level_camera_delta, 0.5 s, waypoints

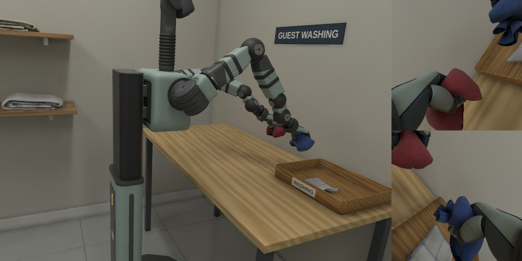R 484 376 1258, 24 96 11, 86 -27 43, 5, tips 14 34 102, 19 52 105, 3 52 105, -11 51 102. L 434 376 1447, 30 95 6, -94 30 -16, 6, tips 15 -33 102, 19 -53 106, 2 -49 105, -11 -46 103. Base. Camera 548, 2 26 97, 100 -6 0

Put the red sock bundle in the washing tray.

R500500500500500500495t504530481i498478490m501488494r501495498 L500500500500500500494t503468480i497526488m502513494r500502499 B506480500
